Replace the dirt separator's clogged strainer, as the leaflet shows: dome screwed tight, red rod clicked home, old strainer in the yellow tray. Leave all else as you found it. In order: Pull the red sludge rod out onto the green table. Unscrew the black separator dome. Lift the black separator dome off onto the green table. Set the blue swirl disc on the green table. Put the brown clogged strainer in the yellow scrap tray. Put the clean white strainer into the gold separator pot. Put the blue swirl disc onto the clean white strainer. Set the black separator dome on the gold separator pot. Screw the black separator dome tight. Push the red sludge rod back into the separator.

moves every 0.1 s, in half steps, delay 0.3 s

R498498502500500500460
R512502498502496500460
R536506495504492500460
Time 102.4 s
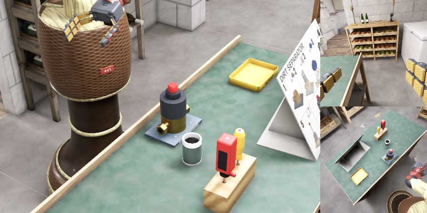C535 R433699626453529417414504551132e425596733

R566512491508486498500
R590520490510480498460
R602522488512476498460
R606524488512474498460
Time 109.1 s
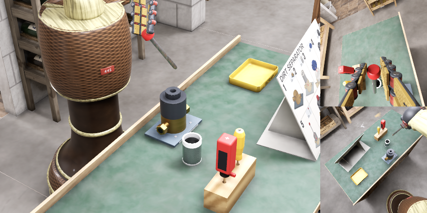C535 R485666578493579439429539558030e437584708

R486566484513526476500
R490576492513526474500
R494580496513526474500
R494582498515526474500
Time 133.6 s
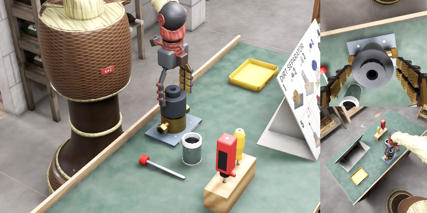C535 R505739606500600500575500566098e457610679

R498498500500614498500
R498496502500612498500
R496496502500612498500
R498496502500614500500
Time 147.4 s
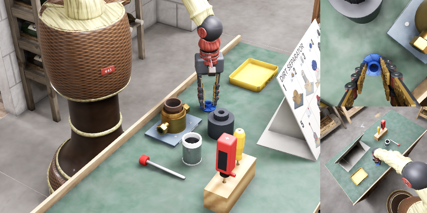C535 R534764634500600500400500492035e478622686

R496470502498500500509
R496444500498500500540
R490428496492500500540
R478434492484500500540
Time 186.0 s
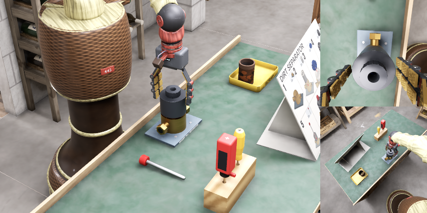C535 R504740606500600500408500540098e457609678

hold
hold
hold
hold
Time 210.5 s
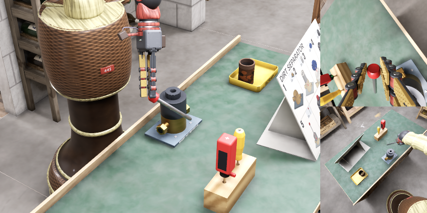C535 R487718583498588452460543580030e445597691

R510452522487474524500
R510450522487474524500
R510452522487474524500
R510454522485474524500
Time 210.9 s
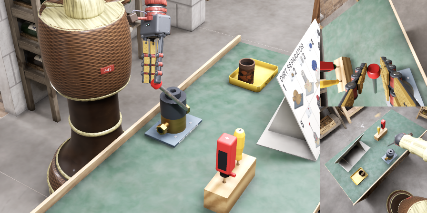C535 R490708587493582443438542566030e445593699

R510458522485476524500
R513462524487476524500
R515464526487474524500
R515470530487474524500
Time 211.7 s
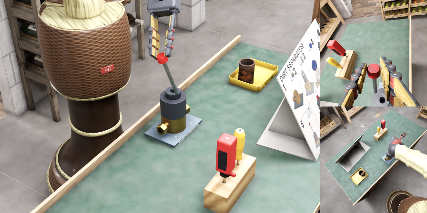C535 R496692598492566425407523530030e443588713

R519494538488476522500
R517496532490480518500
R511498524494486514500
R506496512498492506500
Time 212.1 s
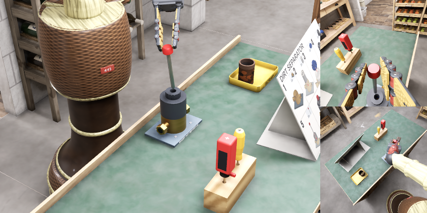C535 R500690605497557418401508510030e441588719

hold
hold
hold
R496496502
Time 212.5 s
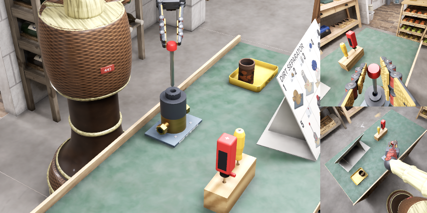C535 R503690609500553415400500500030e441588722

hold
R494498502
R492498500
hold
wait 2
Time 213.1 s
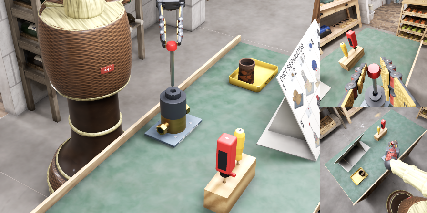C535 R503690609500554416400500501030e441588722

R500508500
R502520498
R502532500
R500536500498500500500
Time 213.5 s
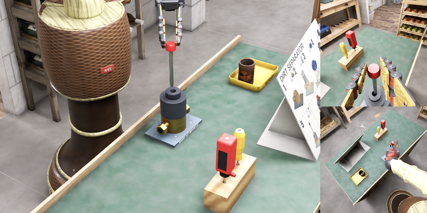C535 R502690609500553416400500501030e441588722

R496546502
R496558502
R496570502
R498574500
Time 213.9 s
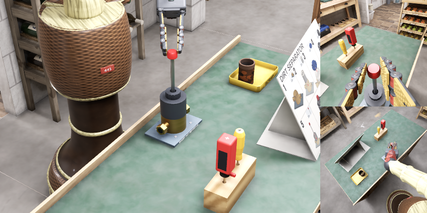C535 R503698609499553415400500501030e444591720

R498572502
R496566502
R496550502
R496534502
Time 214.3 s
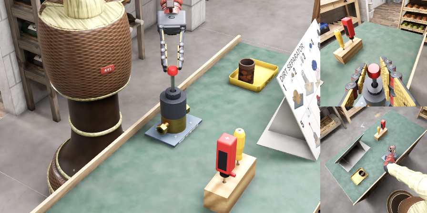C535 R503713608499553415400500501030e450598714

R496524502
R496520502
R498510502
R498502502
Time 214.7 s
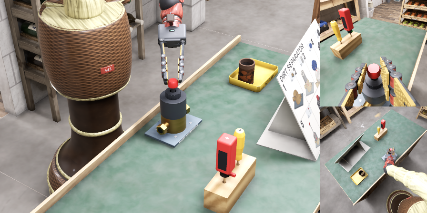C535 R503724609499553415400500501030e454604711

hold
hold
hold
hold
R498496500
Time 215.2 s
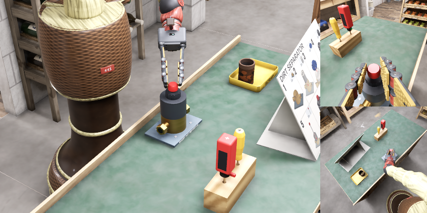C535 R503726609499553415400500501030e455606709

R498496498
hold
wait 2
R496506502
R498516502
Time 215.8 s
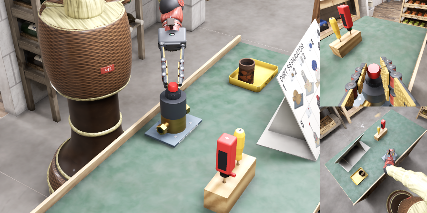C535 R503726608499553415400500501030e456606709

R498520500
R498528500
R498528500
hold
hold
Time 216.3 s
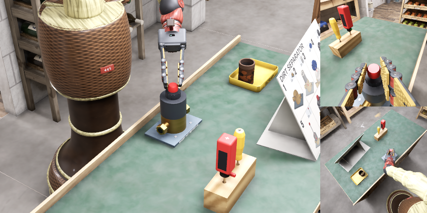C535 R503727609499551414400500501030e457608709

R498512500
R498498500508498500525
R498496500
hold
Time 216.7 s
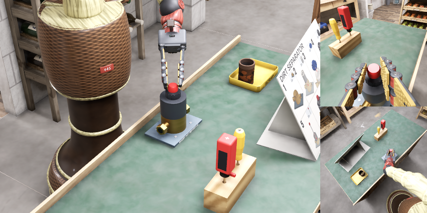C535 R503728609499550414400500501031e457609708

R498496500
hold
hold
hold
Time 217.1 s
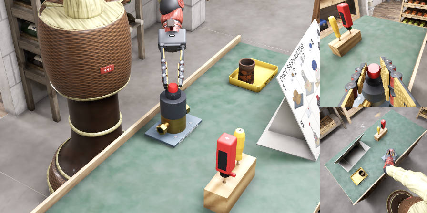C535 R503727609499553415400499501031e456607709

hold
R496494504
R498482514
R497466526
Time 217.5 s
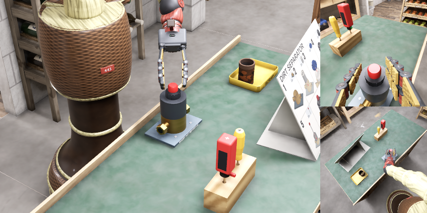C535 R503727608500553415400500500056e456607709

R497450538
R497440546500500500540
R497434552500500500540
R497432556500502500540
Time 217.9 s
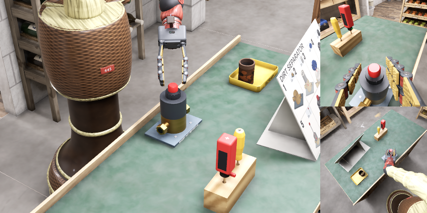C535 R503724611500553415400500500056e454604711

R497428558500502500540
R497432556500500500538
R495446544
R495462530
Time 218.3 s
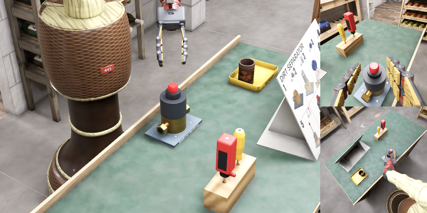C535 R503712622500553415400500500062e448595721

R498480514
hold
hold
hold
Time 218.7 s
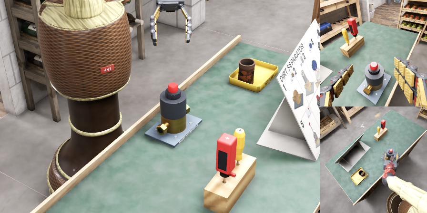C535 R503701631500553415400500500095e440589729

hold
hold
hold
hold
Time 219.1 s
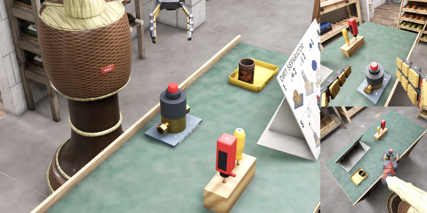C535 R503700632500553415400500500100e440589729

hold
hold
hold
hold
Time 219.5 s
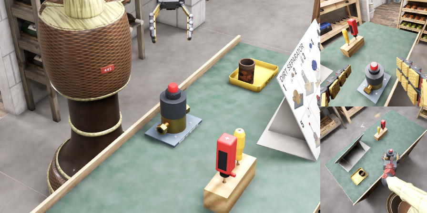C535 R503700632500553415400500500100e440589729

hold
hold
hold
hold
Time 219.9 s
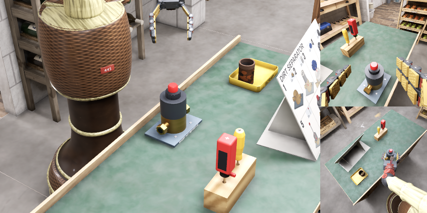C535 R503700632500553415400500500100e440589729

done
